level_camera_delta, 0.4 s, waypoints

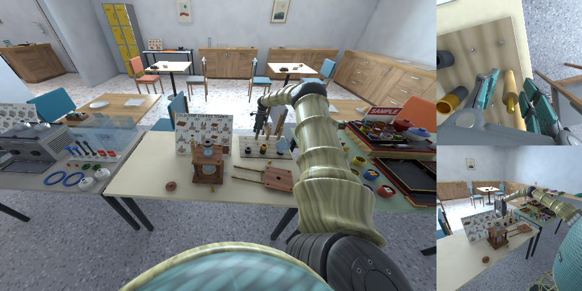R 317 661 962, 1 100 1, 55 -1 83, 50. Base. Head -27 41. Camera 772, 0 66 76, 100 0 0

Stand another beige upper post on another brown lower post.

R500500500500500500460 B500500500
